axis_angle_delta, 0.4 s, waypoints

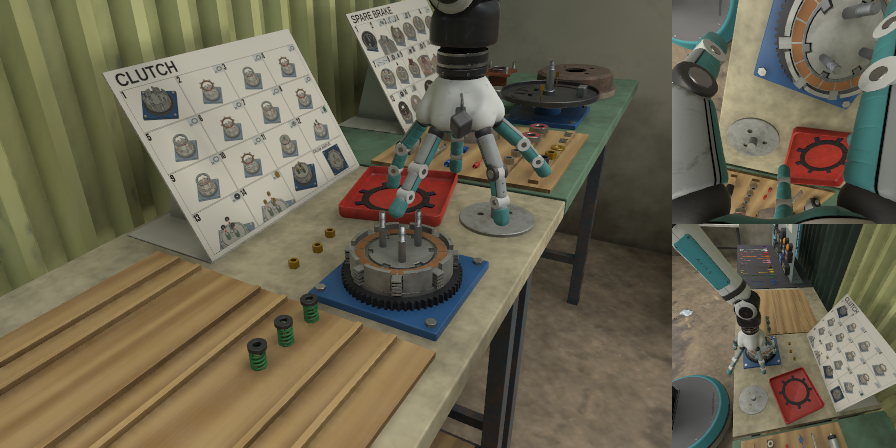R 528 -106 107, 0 0 -100, 81 -58 0, 158, tips 0 -89 147, 111 -36 131, 52 72 147, -53 72 147, -113 -36 129. Camera 331 532 398, 46 -76 -45, -87 -49 -6

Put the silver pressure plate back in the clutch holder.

position: -0.2 -0.7 0.1; rotation: -0.01 0.02 1.00 3.5; gripper: 15.2; thumb: 0.0 0.9 0.0; index: 0.2 -0.1 -0.2; middle: -0.3 -0.4 0.0; ring: 0.3 -0.4 0.0; little: 0.0 0.0 0.1
